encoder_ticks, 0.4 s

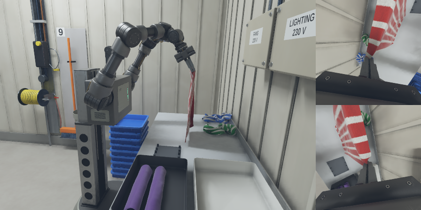R joints 153 1 -122 75 -69 40 70, 573 -73 468, 50 1 -87, 87 3 50, 3. L joints 157 13 -125 85 -69 37 68, 566 173 468, 50 1 -86, -86 -2 -50, 2. Torso joints 625. Base. Camera 580 -1249 558, -17 95 -25, 98 17 1
3793,2065,665,2898,1266,2506,2846,3,3829,2197,625,3010,1263,2472,2827,2,625,0,0,2048

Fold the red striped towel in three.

3724,1998,582,2715,1302,2528,2760,4,3751,2145,588,2838,1275,2460,2734,0,624,0,0,2048
